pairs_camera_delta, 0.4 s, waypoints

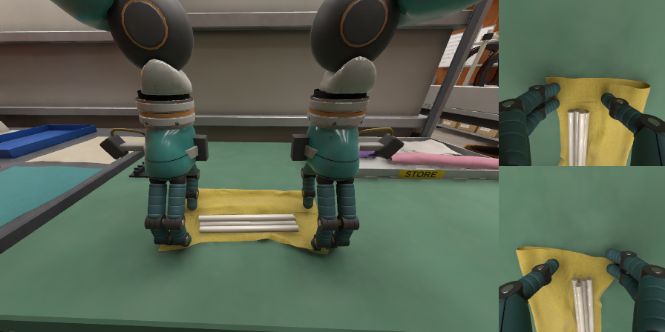R 103 79 277, 3 89 46, 0 46 -89, 63, tips 0 -40 145, 12 39 147, -12 42 148. L -100 80 279, -4 89 46, 0 -46 89, 54, tips 0 34 145, 12 -36 146, -12 -38 146. Base. Head 0 26. Camera 211, 0 -90 -44

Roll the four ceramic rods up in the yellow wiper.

R: position x=+0 y=+9 z=-14 rotation rx=-1.4 ry=-0.1 rz=+0.1 grip=+1 thumb thumb_x=+0 thumb_y=+0 thumb_z=+0 index index_x=+0 index_y=-1 index_z=+0 middle middle_x=+0 middle_y=+0 middle_z=+0 | L: position x=+0 y=+9 z=-13 rotation rx=-0.7 ry=-0.3 rz=+0.5 grip=-6 thumb thumb_x=+0 thumb_y=-3 thumb_z=+0 index index_x=+0 index_y=+4 index_z=+0 middle middle_x=+0 middle_y=+3 middle_z=+0 | base forward=+0 left=+0 turn_left=+0.0
